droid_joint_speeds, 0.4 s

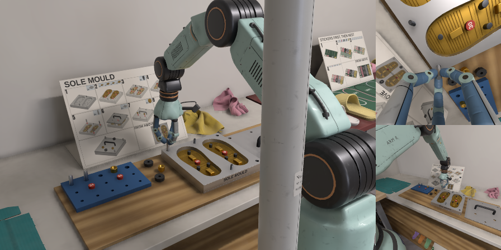R joints 4 45 75 1 51 -124, 592 -39 86, 1 0 -100, -50 87 0, 6, tips 0 -10 146, 11 6 146, -10 6 147. Torso joints 280. Base. Camera -297 527 657, 73 -53 -44, -58 -82 3

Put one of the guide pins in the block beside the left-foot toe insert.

[0.00, 0.04, 0.00, 0.00, -0.04, 0.00, 1.00, 0.000, 0.000, 0.000, 0.000, 0.000, 0.000, 0.000, 0.000, 0.000, 0.000, 0.000, 0.000, 0.000]
